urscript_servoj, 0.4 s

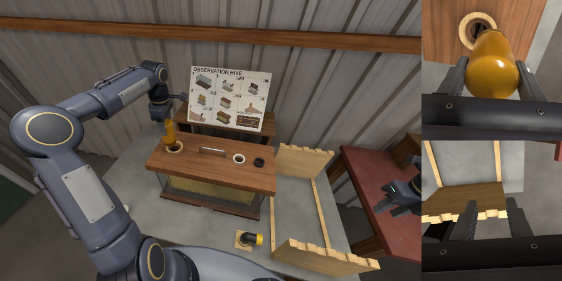R joints 31 6 2 96 -19 69 -23, 361 -449 401, 0 0 -100, -1 -100 0, 36. L joints 27 28 40 72 -38 91 -73, 506 315 460, -1 1 -100, -99 -10 1, 57. Torso joints 574. Base. Camera 52 19 891, 69 16 -71, 23 -97 0
servoj([0.5407, 0.1045, 0.0431, 1.6709, -0.3315, 1.2101, -0.3945]) # right
rq_move(172) # right
servoj([0.4790, 0.4821, 0.7035, 1.2527, -0.6582, 1.5891, -1.2780]) # left
rq_move(123) # left
set_torso([0.574])
set_base([0.000, 0.000, 0.0000])

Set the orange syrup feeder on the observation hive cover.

servoj([0.5414, 0.1025, 0.0426, 1.6726, -0.3309, 1.2100, -0.3960]) # right
servoj([0.3962, 0.5670, 0.7028, 1.1256, -0.7095, 1.6445, -1.3520]) # left
rq_move(146) # left
